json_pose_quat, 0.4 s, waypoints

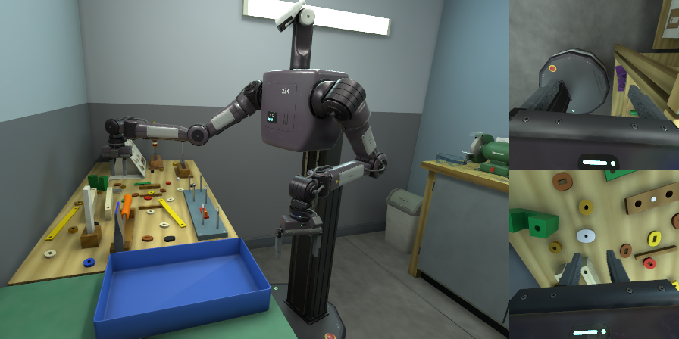R 579 -560 879, 0 0 -100, -90 44 0, 38. L 222 240 785, 0 0 -100, 93 -36 0, 110. Base. Camera 788 800 1252, -55 -79 -26, -83 56 5
{"right": {"position": [0.579, -0.560, 0.879], "rotation": [0.000, 0.528, -0.849, 0.003], "gripper": 0.038}, "left": {"position": [0.222, 0.240, 0.785], "rotation": [0.000, -0.825, -0.566, 0.002], "gripper": 0.110}, "base": [0.000, 0.000, 0.000]}

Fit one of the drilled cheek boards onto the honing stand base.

{"right": {"rotation": [0.001, 0.528, -0.849, 0.003]}, "base": [0.004, -0.002, 0.204]}
